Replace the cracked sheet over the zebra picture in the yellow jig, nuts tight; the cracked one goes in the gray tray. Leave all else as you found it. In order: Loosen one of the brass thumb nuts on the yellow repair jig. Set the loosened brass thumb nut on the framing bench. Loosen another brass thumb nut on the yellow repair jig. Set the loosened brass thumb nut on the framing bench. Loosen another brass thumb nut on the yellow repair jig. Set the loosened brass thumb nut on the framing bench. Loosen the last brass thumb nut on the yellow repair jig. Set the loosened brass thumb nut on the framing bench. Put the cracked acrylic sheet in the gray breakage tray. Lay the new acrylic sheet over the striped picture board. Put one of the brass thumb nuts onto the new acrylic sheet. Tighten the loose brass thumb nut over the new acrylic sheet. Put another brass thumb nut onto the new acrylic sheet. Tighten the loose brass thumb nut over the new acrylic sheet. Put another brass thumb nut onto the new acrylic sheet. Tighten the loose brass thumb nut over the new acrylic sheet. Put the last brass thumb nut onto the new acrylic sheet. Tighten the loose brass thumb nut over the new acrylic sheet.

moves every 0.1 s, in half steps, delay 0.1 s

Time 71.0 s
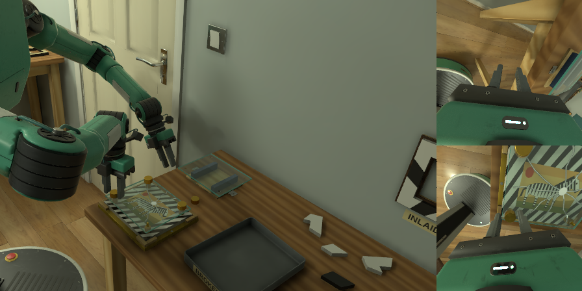C530 R440671466500600500585500447036e437588377 L473692539540587470569450448030e389624622

R499500499500616500500
R499498499500616500500
R499498499500616500500
R499500499500616500500e493526498
R499500499500616500500
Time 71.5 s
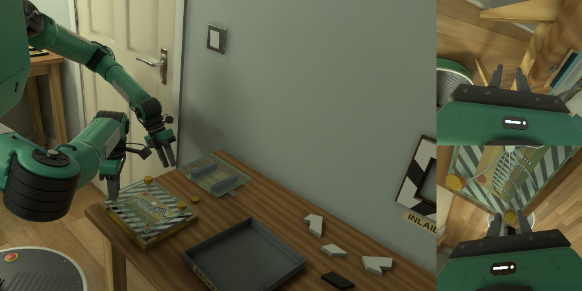C530 R440671466500600500490500400036e435596375 L473692539540587470569450448030e389624622

R499498499500618500500
R497498497500610500500
R497498497500568500500
hold
hold
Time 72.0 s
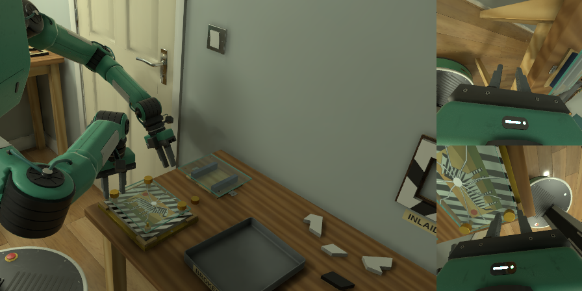C530 R440671466500600500418500442036e432603373 L473692539540587470569450448030e389624622

hold
R499500499500450500464e507482504
R497498497500402500500
R497498497500386500500
R497498497500382500500e513464507
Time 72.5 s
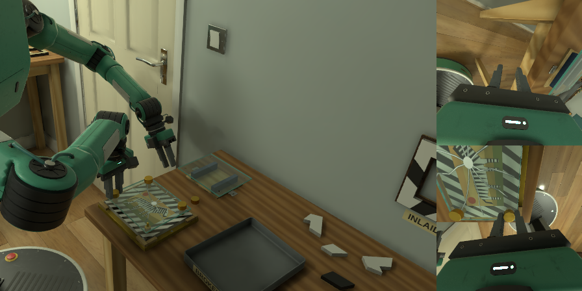C530 R440671466500600500453500411024e433600374 L473692539540587470569450448030e389624622

R497498497500382500500
R497498500500384500500
R497496500501384499500e510470510
R497496500501382499500
R499496499500384500500
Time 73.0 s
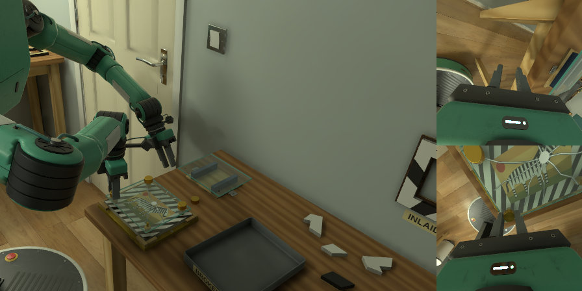C530 R440671465500600500559500419024e436591376 L473692539540587470569450448030e389624622

R497496500500382500500e508470509
R497496500500382500500
R497496500500382500500
R497496500500384500500
R497496500500384500500e507472510
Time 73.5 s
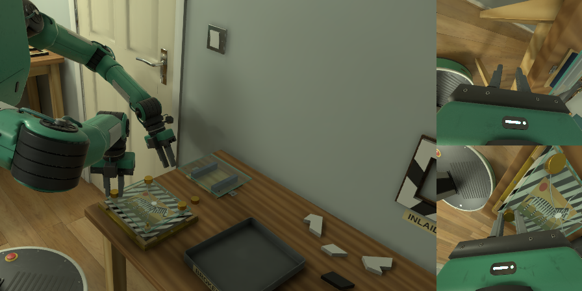C530 R441671465500600500599500516024e438584378 L473692539540587470569450448030e389624622

R497496500500382500500
R496496498500382500500
R496496498500382500500e504476507
R496496498500382500500
R497496500500382500500
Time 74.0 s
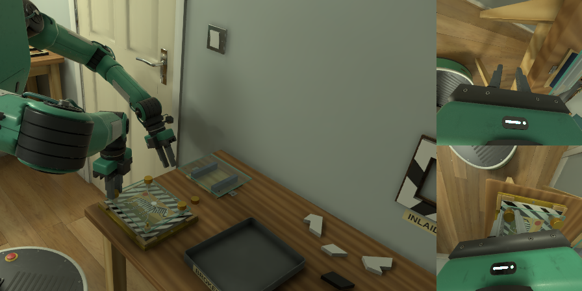C530 R441671465500600500529500596024e440577380 L473692539540587470569450448030e389624622

R497496500500384500500e504476510
R497496500500384500500
R497496500500382500500
R496496498500382500500
R496496498500392500500e503480509
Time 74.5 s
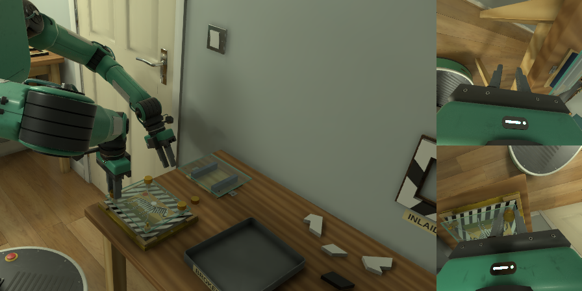C530 R441671465500600500427500568024e441572383 L473692539540587470569450448030e389624622

R499496499500434500500
R499496499500476500500
hold
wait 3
R499496499
hold
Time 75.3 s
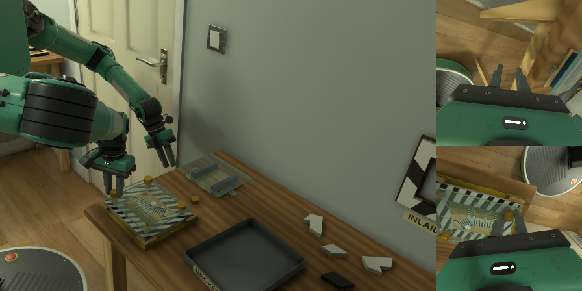C530 R441671465500600500406500533024e441569384 L473692539540587470569450448030e389624622

hold
R499496499500550500512
R499496499500598500500
R497496497500616500500
R497498497500616500500e497518491
R497500497500616500500
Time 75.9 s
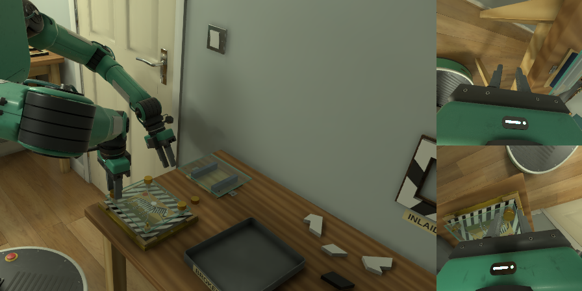C530 R441670465500600500449500586036e441572383 L473692539540587470569450448030e389624622

R499500499500616500500
R497500497500616500500e496522490
R497498497500618500500
R499498499500618500500
R497500500500616500500e496522490
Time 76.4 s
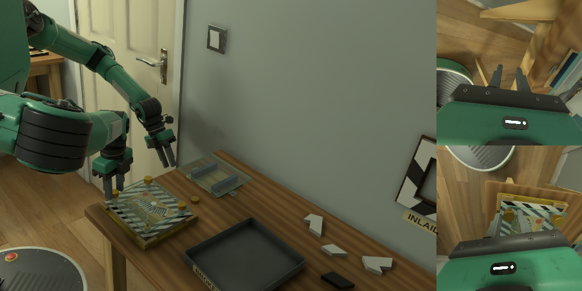C530 R441670465500600500554500584036e440577380 L473692539540587470569450448030e389624622

R499498499501616499500
R497498497500616500500
R496500498500618500500
R497500500499618499500e497520497
R499498499499616499500
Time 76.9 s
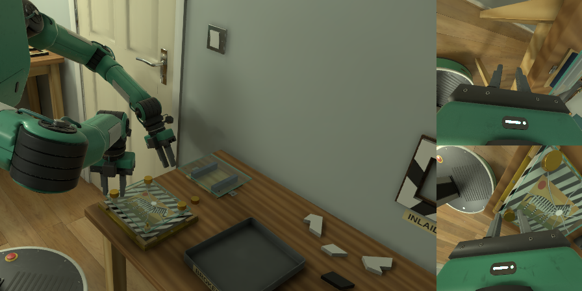C530 R440670465500600500599500488036e438584377 L473692539540587470569450448030e389624622

R499498499500616500500
R499500499500616500500
R499500499500616500500
R497498500501616499500e492528494
R497498500501618499500
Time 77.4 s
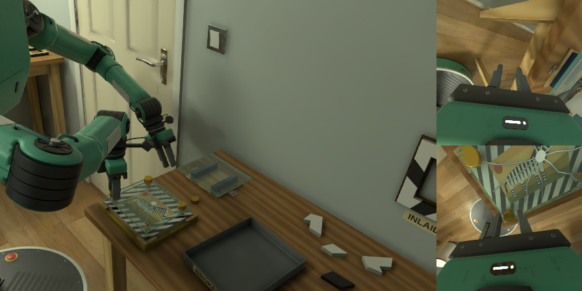C530 R441670466500600500534500406036e436591375 L473692539540587470569450448030e389624622

R497498497500618500500
R497500497500618500500e492526497
R499500499500616500500
R499498499500608500500
R499498499500568500500
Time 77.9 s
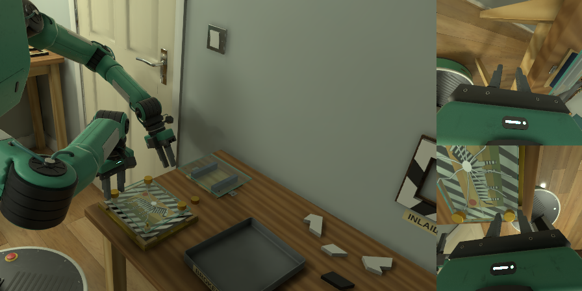C530 R440670466500600500431500427036e434599374 L473692539540587470569450448030e389624622

hold
hold
R497500500500500500500
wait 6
R497500497
hold
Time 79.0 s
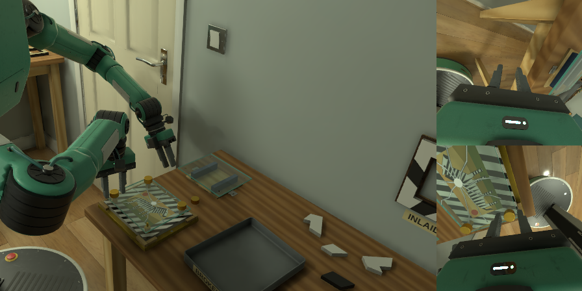C530 R440670466500600500418500442036e433602374 L473692539540587470569450448030e389624622

hold
R499498499
R499498499500474500464
R499498499500426500500e510476504
R497498497500394500500
R497498497500384500500
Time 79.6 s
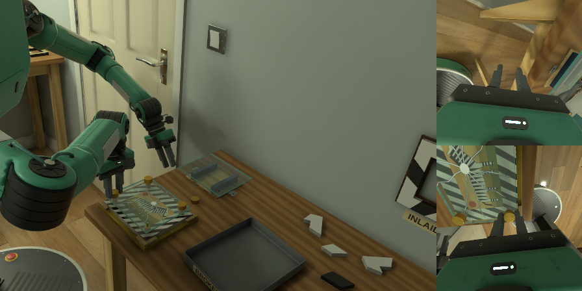C530 R440670465500600500444500417024e434600374 L473692539540587470569450448030e389624622

R499498499500382500500e511468509
R499498499500384500500
R499498499501384499500
R499498499501382499500e508468506
R499498499500382500500
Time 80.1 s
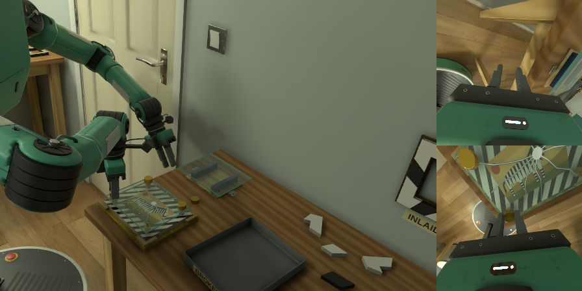C530 R440670465500600500550500413024e436592375 L473692539540587470569450448030e389624622

R499498499500384500500
R499498499501384499500
R499498499501382499500e507472510
R499498499500384500500
R499498499500384500500
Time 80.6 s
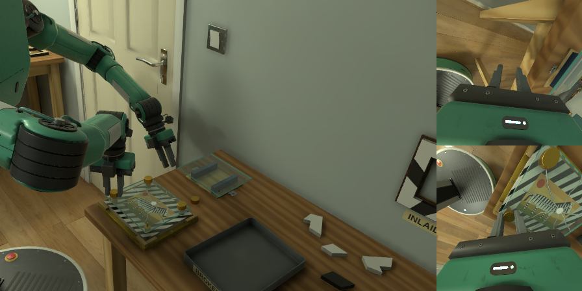C530 R440670465500600500600500506024e438584377 L473692539540587470569450448030e389624622

R499498499500384500500
R499498499500384500500e507470513
R499498499500382500500
R499498499500382500500
R499496499500384500500
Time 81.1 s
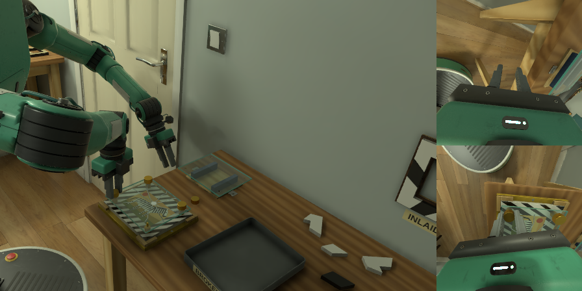C530 R441670465500600500539500592024e440577380 L473692539540587470569450448030e389624622

R499496499500384500500
R499498499500382500500e504478510
R499500499501382499500
R497498500501384499500
R499498499500384500500e504478516
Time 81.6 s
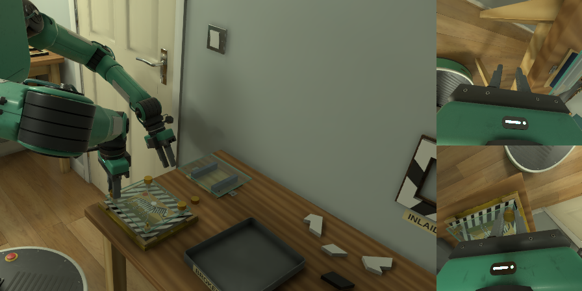C530 R441670465500600500435500576024e441572383 L473692539540587470569450448030e389624622

R499494499500410500500
R499490499500458500500
R499490499
R499494499500498500500
hold
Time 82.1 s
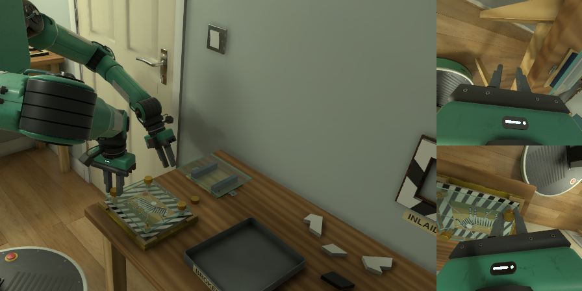C530 R441669465499600500406499534024e441567384 L473692539540587470569450448030e389624622

hold
R496498498
hold
hold
hold
R499484499
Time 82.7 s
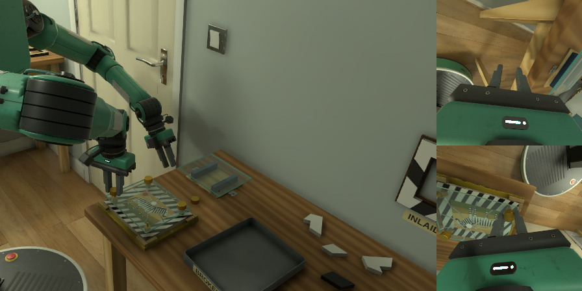C530 R440669465499600500406499533024e441567384 L473692539540587470569450448030e389624622

R500470500503504497500
R513464507510516493500
R528464515522532488500
R550464524536554482500
R567464533544570483500
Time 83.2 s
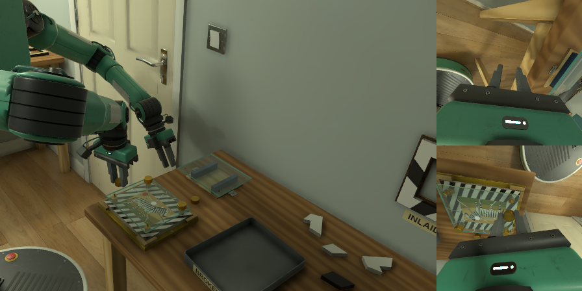C530 R445661468507599511413501550024e439565380 L473692539540587470569450448030e389624622

R577472537546580490500
R581484539547588500500
R585500537539592512500
R584512536529592525500
R583524535515592536500
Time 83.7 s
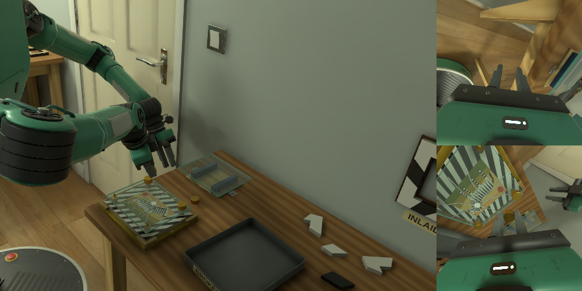C530 R468657478527591533476473593024e436577372 L473692539540587470569450448030e389624622

R577534532502590542500e532532586
R567546527489586544500
R558552520478578540500
R541552514475562535500
R528546509480544525500
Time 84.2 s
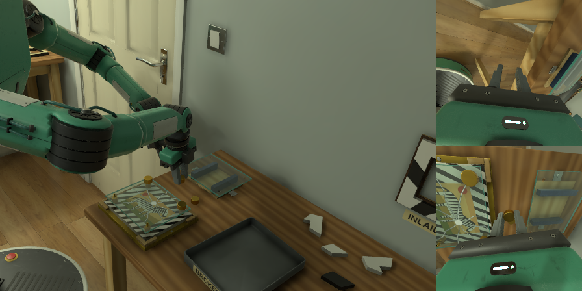C530 R487669486508599509559488580024e444587396 L473692539540587470569450448030e389624622

R513546505487524512500
R503546500
R497538497
R497522497500500500500
R499510499
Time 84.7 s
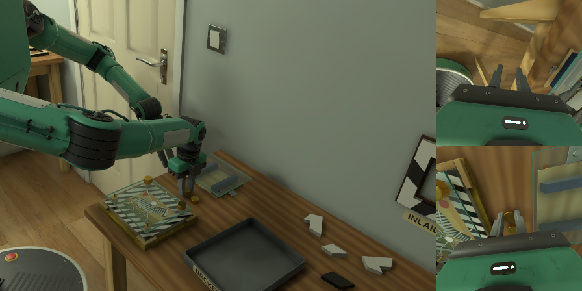C530 R490681487501600500571499570024e445595410 L473692539540587470569450448030e389624622

hold
hold
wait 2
R499496499500500500514
hold
hold
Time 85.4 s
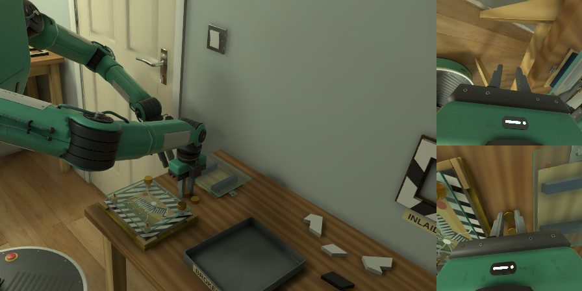C530 R490682487500600500571500570025e444596411 L473692539540587470569450448030e389624622

R497498497
R497486497
R497466497501502499500
R494454500507514502500
R487454501515536505500
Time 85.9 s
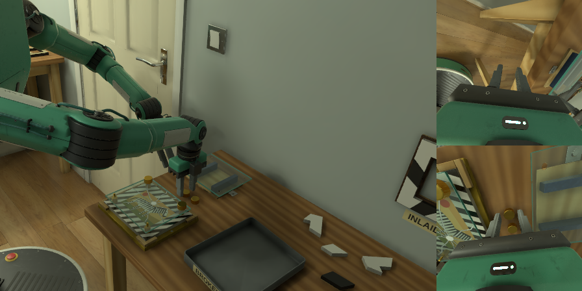C530 R490679487501600500571499570038e445594410 L473692539540587470569450448030e389624622

R482456504525560506500
R477456505532580508500
R476454506535590514500
R476456506533594521500
R474462505530596526500
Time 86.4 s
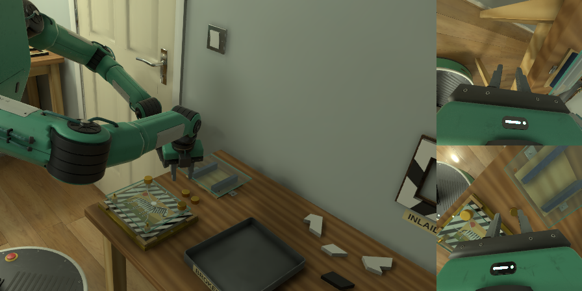C530 R485667488501597524599495516038e442593394 L473692539540587470569450448030e389624622

R472468505528596532500
R472472502523594536500
R473476501519594540500
R472480499513594543500e491502479
R472484499507594545500e495496486
